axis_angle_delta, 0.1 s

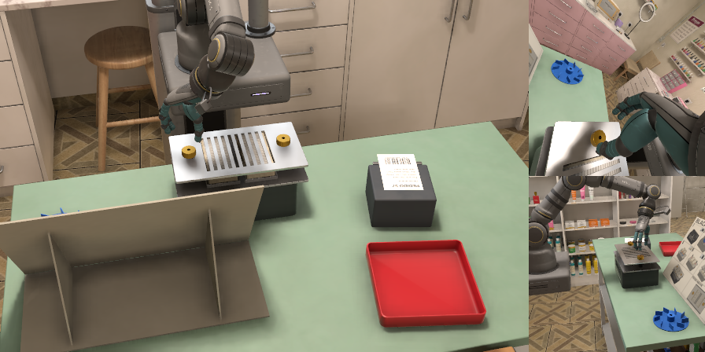R 476 -100 968, 1 0 -100, -67 -74 0, 52, tips 13 7 105, 20 71 106, 5 72 105. Base. Camera 1562 -179 1748, -75 16 -64, 21 98 0

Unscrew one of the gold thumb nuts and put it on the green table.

position: -0.5 0.6 -1.0; rotation: 0.00 0.00 -1.00 28.2; gripper: 5.2; thumb: 0.0 0.0 0.0; index: 0.0 0.0 0.0; middle: 0.0 0.0 0.0
